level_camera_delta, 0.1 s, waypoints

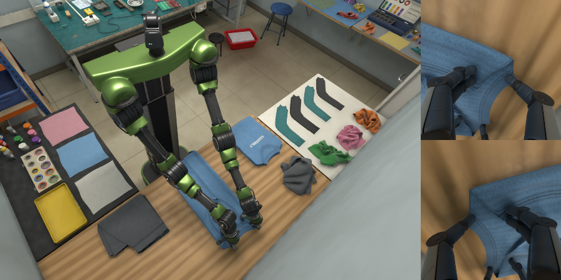R 188 1362 219, -2 100 3, -52 -4 85, 52, tips 0 -35 145, 12 34 146, -12 34 146. L 315 1361 312, -3 100 3, 78 4 -63, 49, tips 0 33 145, 12 -32 147, -12 -33 147. Base. Camera 2160, 6 84 54, 100 -7 0

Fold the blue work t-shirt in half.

R500502500500500500501t500501500i500501501m500501501 L500503500500500500501t500500500m500500500 B500500500
